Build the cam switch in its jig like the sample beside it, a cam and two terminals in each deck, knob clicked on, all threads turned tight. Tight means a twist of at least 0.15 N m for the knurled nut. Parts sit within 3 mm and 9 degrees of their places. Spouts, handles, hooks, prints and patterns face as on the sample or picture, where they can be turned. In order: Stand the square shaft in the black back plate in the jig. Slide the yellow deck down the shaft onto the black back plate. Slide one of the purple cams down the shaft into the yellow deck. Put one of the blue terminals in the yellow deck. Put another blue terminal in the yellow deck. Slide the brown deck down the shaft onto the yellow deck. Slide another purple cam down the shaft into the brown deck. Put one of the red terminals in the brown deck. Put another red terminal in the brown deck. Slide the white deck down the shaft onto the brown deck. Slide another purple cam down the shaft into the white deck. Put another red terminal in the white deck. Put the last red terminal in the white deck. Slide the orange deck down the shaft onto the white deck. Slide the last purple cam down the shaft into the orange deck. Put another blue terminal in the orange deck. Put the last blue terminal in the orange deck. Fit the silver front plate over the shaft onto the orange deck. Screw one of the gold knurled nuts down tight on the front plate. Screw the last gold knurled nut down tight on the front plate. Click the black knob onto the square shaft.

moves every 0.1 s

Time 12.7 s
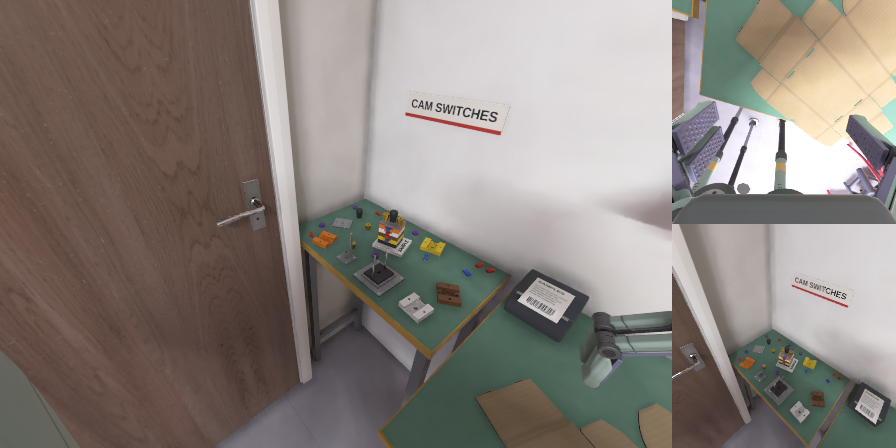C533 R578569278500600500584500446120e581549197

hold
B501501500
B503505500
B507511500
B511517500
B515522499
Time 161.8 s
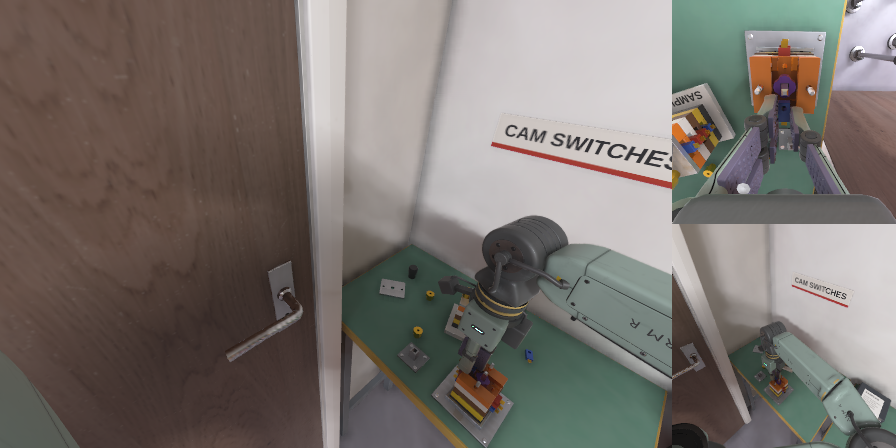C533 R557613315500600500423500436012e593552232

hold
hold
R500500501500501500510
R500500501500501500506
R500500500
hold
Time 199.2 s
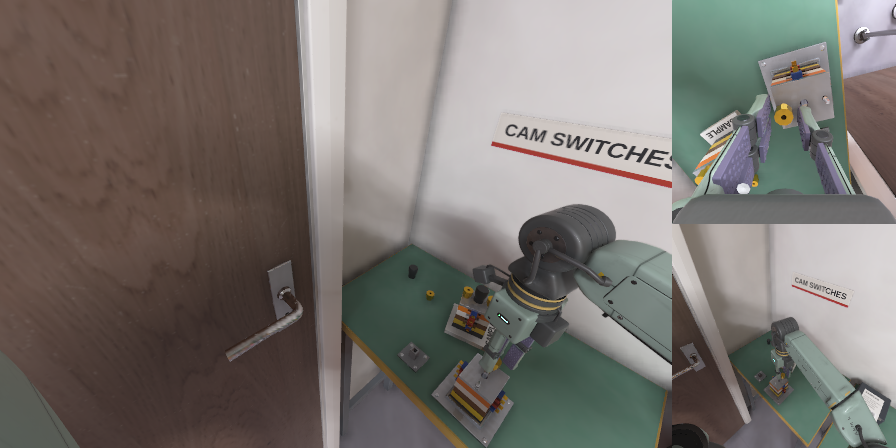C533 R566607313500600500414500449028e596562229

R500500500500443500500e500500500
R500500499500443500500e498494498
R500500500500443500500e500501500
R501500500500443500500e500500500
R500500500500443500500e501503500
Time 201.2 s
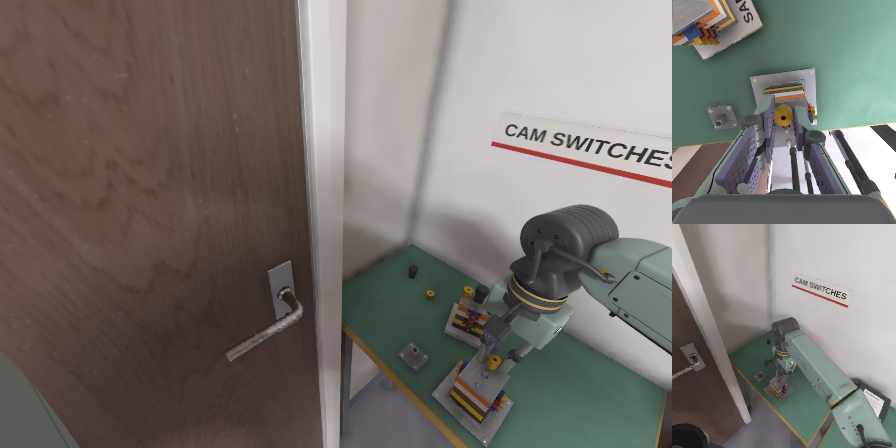C533 R566607313500600500547500412018e593554227

R499500500500521500500
R500500500500519500500
R500500500500518500500
R500500500500521500500e501502501
R499500500500535500500e501503502
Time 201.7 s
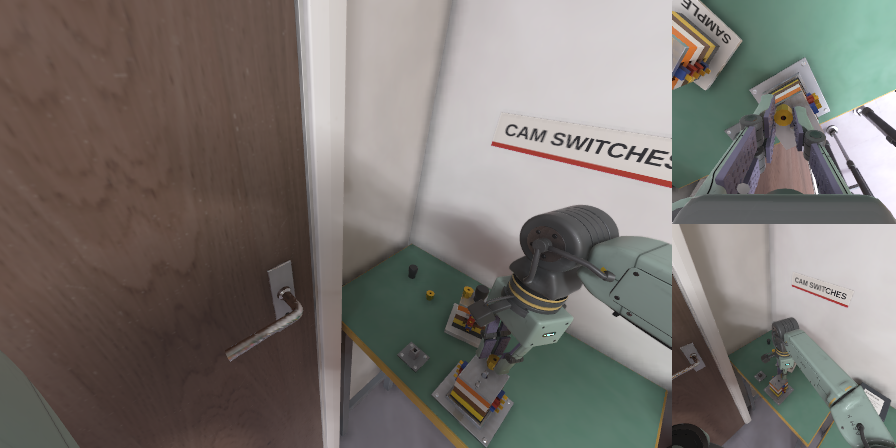C533 R566607313500600500512500401018e592550226

R499500500500549500500e502506502
R499500500500556500500e499498501
R500500501500558501500e501502501
R500500501500558500500e499496500
R500500501500557500500e501501501
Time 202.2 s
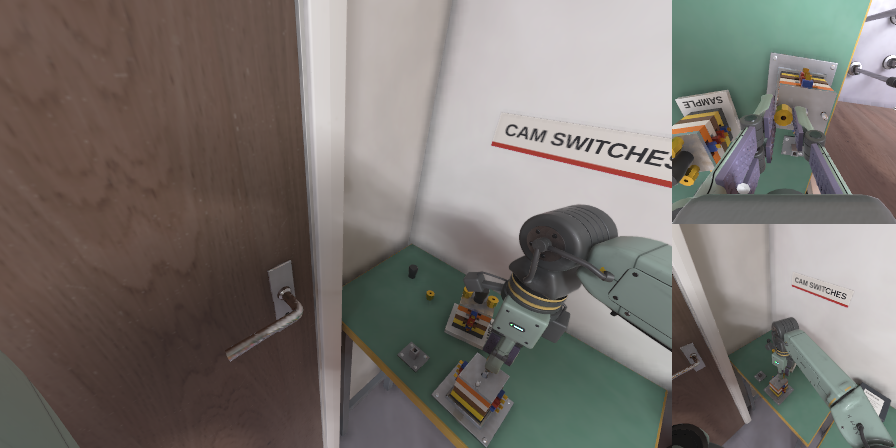C533 R566607313500600500426500433018e592550227

R500500500500558500500e500500500
R500500500500556500500e502505501
R500500500500543500500
R500500501500528500500
R500500501500521500500e498495499
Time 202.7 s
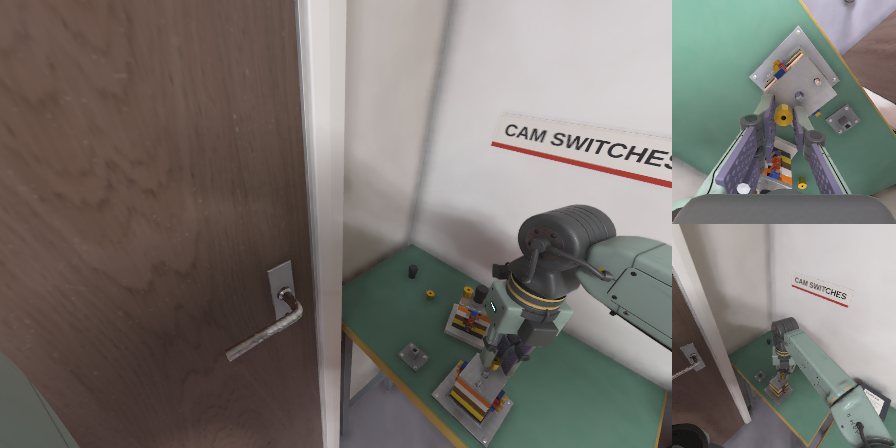C533 R566607313500600500401500510018e592550227

R500500500500520500500e501503501
R500500500500519500500e504510501
R500500500500521500500
R500500501500534500500e498495499
R500500501500549500500e499497500
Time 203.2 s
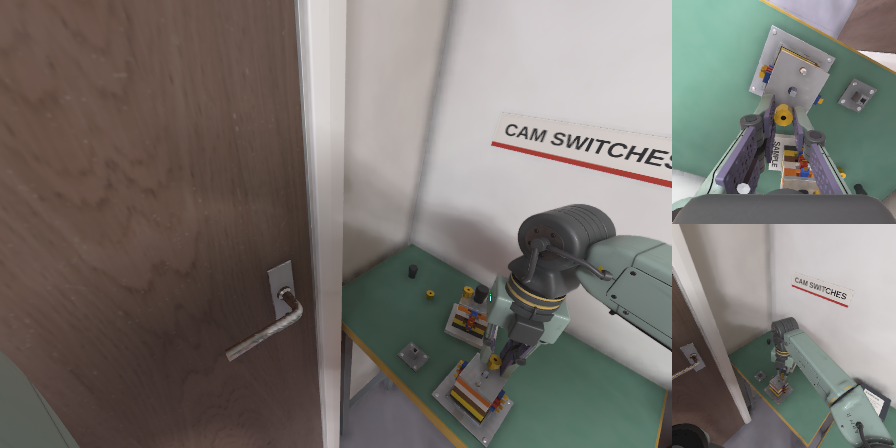C533 R566607313500600500415500552018e592550227

R500500501500556500500e502504500
R500500500500558500500e501502500
R500500500500558500500e500500499
R501500500500558500500e499498498
R501500500500558500500e500501499
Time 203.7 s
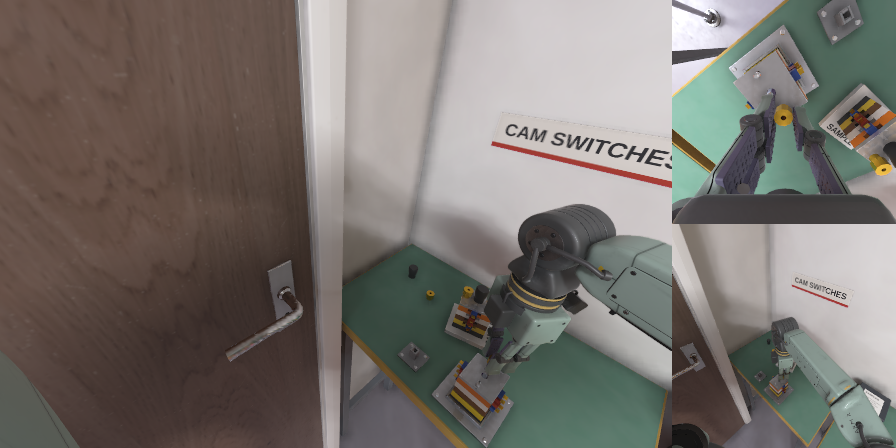C533 R566607313500600500501500600018e592550227

R501500500500557500500e500499499
R500500500500557500500
R500500500500553500500
R500500500500535500500
R500500500500513500500
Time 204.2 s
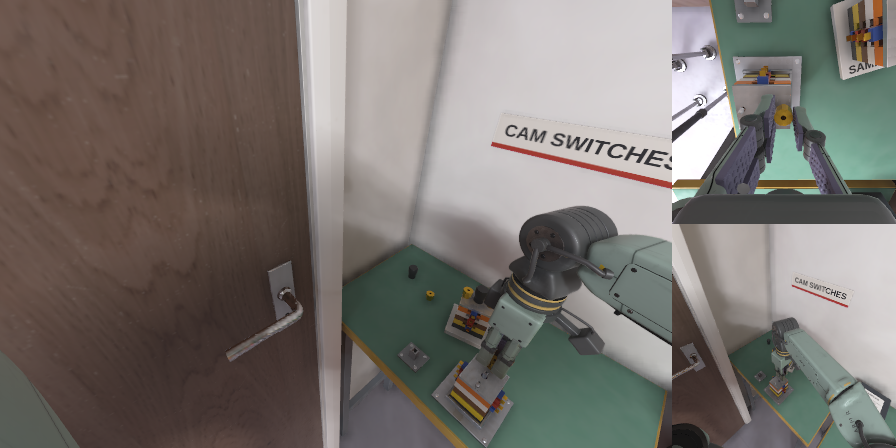C533 R566608313500600500580500560018e589545226

hold
hold
R500500500500477500510e506514502
R500500500500453500500
R500500500500442500500
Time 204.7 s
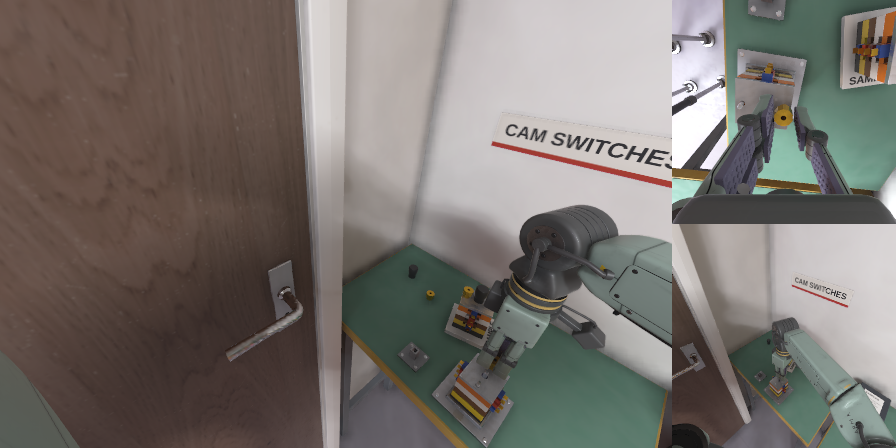C533 R566607313500600500559500581025e591549226

R500500500500442500500
R500500500500442500500e509525507
R500500500500442500500
R500500500500441500500
R499500500500442500500e502506502
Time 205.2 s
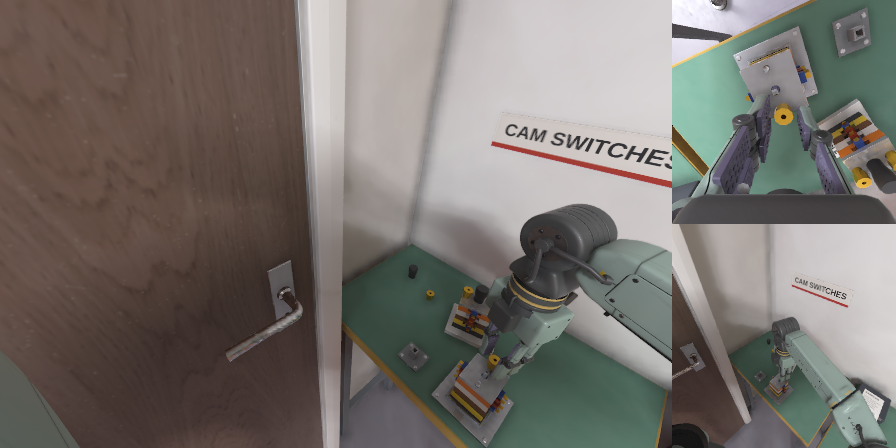C533 R566607313500600500459500591028e596561229

R499500500500442500500e500499500
R500500500501443500500e498494498
R500500500501442500500
R500500500500443500500e500500500
R500500500500443500500e500501501
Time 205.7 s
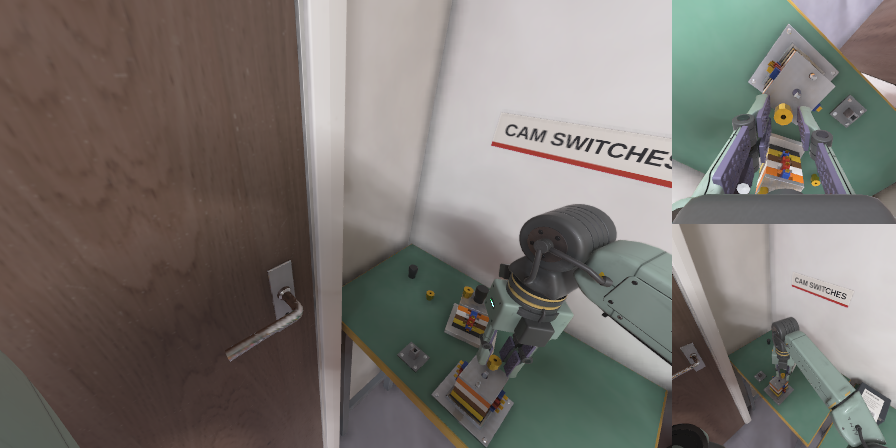C533 R566607313500600500401500511028e596561229

R500500500500442500500e499495498
R500500500500441500500
R500500500500442500500e500499499
R500500500500443500500e500500498
R500500499500443500500e499497498
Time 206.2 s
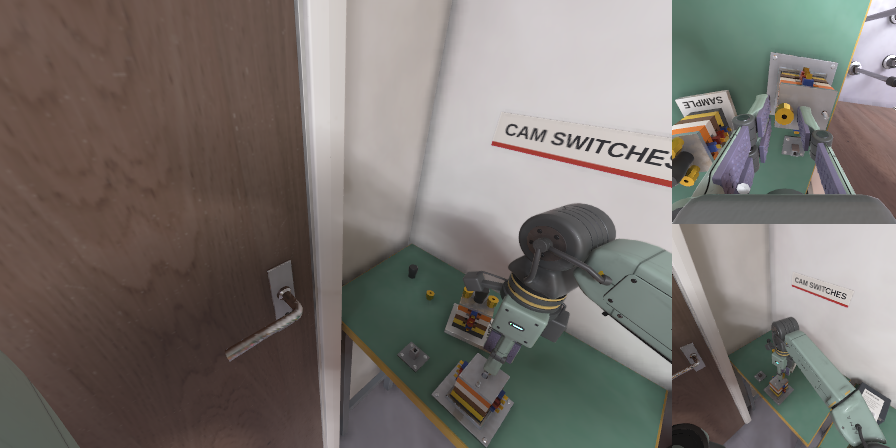C533 R566607313500600500440500420028e595561229

R500500500500441500500e500499499
R501500500500443500500e501503500
R500500500500443500500e501502499
R500500500500443500500e500500500
R500500500500442500500e499496498
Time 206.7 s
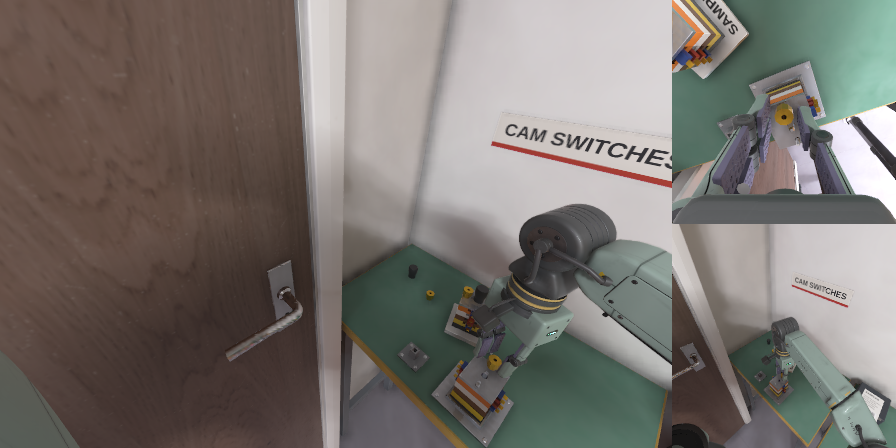C533 R566607313500600500540500408028e596561229

R500500500500442500500
R500500500500443500500e500500500
R500500501500442500500e501501500
R500499500500442500500
R500500500500451500485
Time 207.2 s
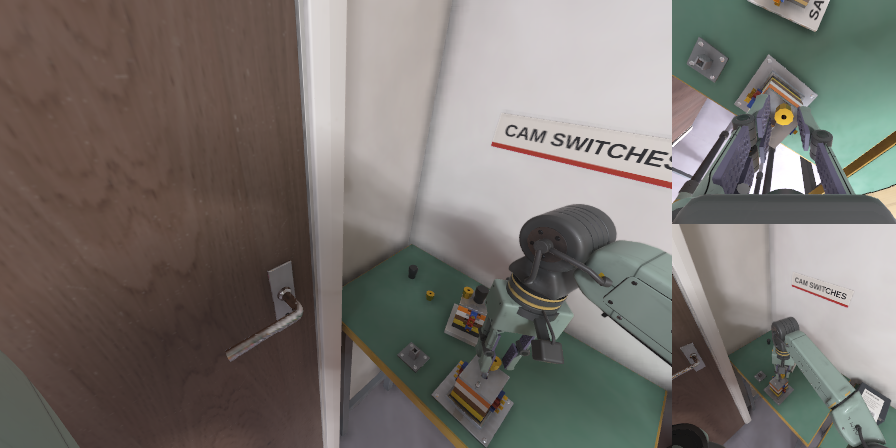C533 R566607313500600500599500489028e596564230

R501501500500489500500
R500500500500530500500
R500500500500553500500e494477493
R500500500500557500500
R500500500500559500500
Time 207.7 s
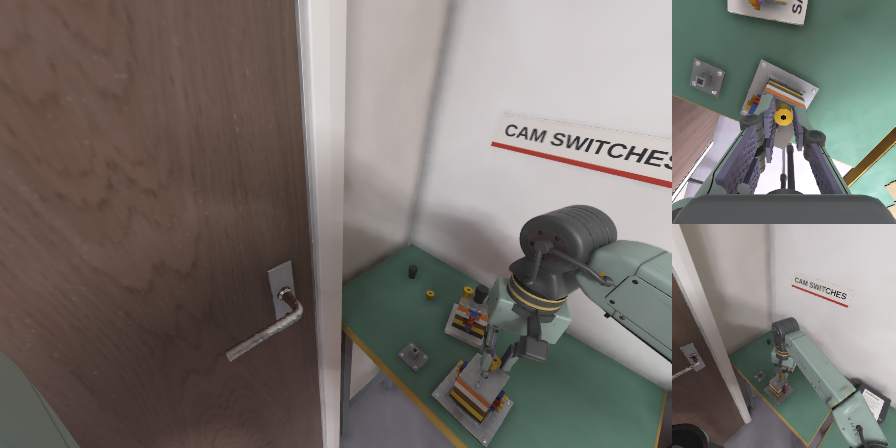C533 R566607313500600500586500449018e595559228

R500500500500559500500
R500500500500557500500
R500500500500558500500e495488498
R500500500500558500500e498496500
R500500500500559500500e501502501
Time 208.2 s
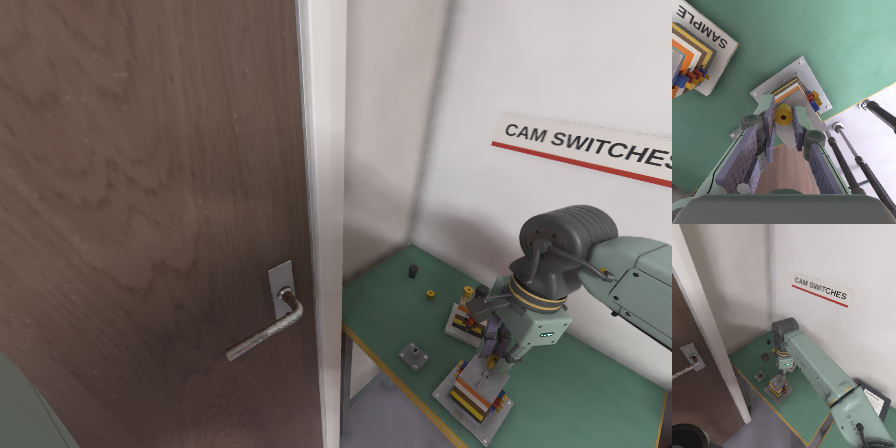C533 R566607313500600500498500400018e592550226

R500500500500558500500e500499499
R500500500500557500500e500500501
R500500501500558500500e499497500
R500500501500558500500e500500501
R500500500500558500500e501503501
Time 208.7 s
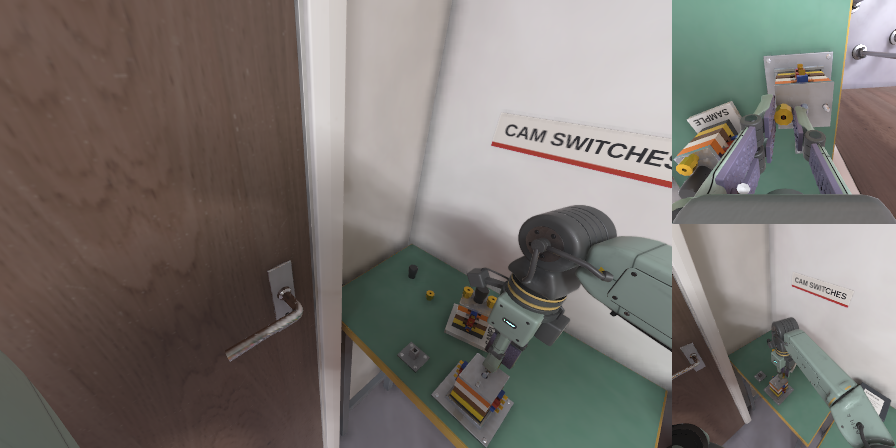C533 R566607313500600500413500451018e592550227

R500500500500559500500e500501502
R500500500500558500500e500500501
R500500501500558500500e499498500
R500500500500559500500e500500501
R500500500500558500500e500499500
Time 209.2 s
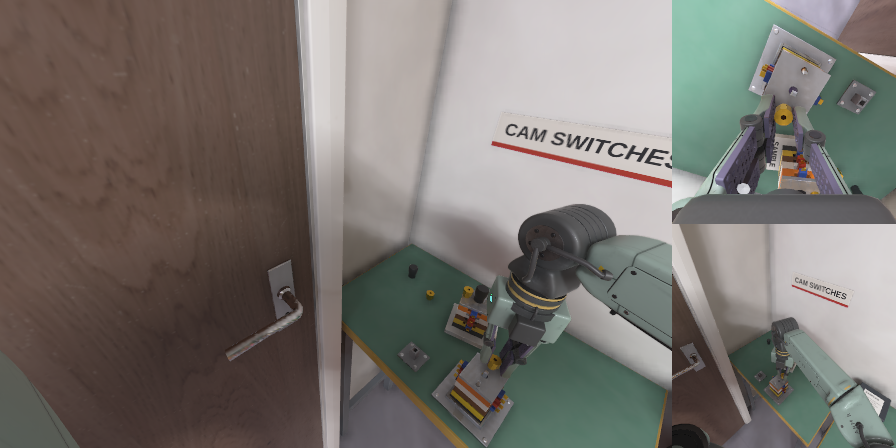C533 R566607313500600500414500551018e592550227

R500500500500558500500e502504501
R500500500500558500500e499499500
R500500501500558500500e500501500
R500500500500558500500e498496499
R500500500500559500500e501501500
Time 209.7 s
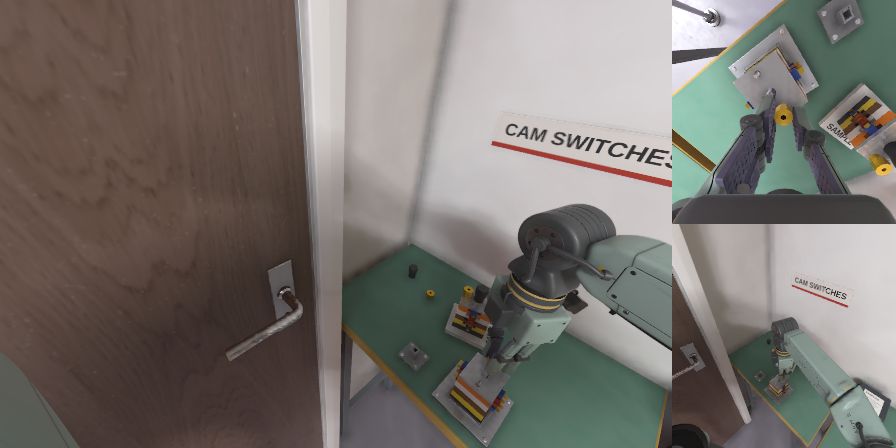C533 R566607313500600500501500600018e592550227

R500500500500558500500e499496499
R500500500500557500500
R500500500500554500500
R500500500500535500500
R500500500500514500500
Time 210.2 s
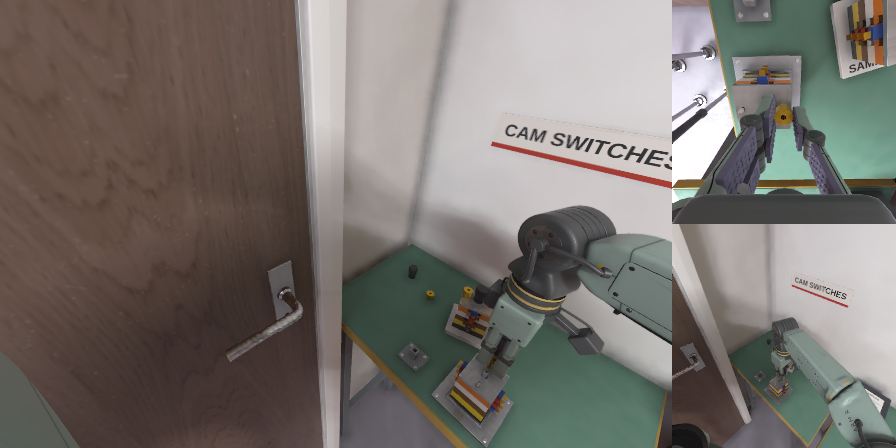C533 R566608313500600500580500560018e589543226

hold
R500500500500500500500
R500500500500496500510
R500500500500477500500e506513501
R500499500500456500500
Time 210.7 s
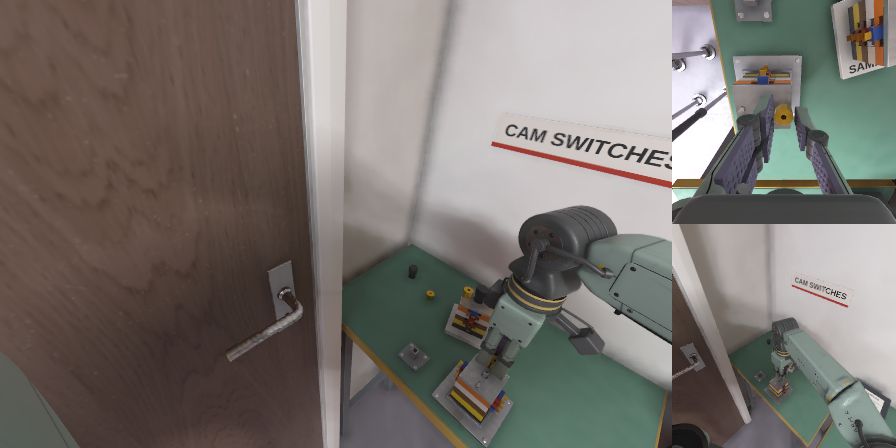C533 R566608313500600500573500569026e590545226

R500500500500445500500
R500500500500443500500
R500501500500442500500e510527507
R500500501500442500500
R500500500500442500500
